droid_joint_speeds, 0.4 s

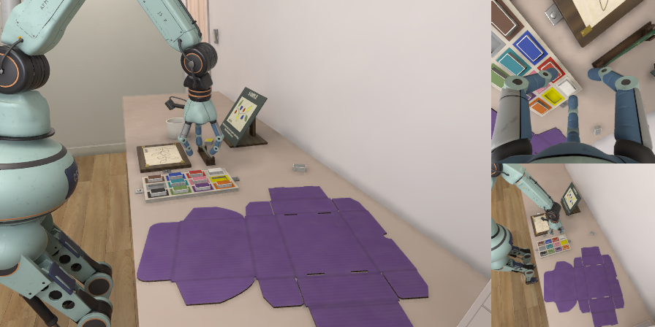R joints 19 27 111 21 39 -60, 420 -101 79, 0 19 -98, 91 41 8, 55, tips 0 -36 147, 30 17 146, -31 18 147. Torso joints 278. Base. Camera 237 -1127 418, 28 89 -35, 96 -30 0

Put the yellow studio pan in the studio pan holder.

[-0.57, -0.03, -0.06, -0.32, -0.10, 1.11, 0.62, 0.000, 0.000, 0.000, 0.000, 0.000, 0.000, 0.000, 0.000, 0.000, 0.000, 0.000, 0.000, 0.000]
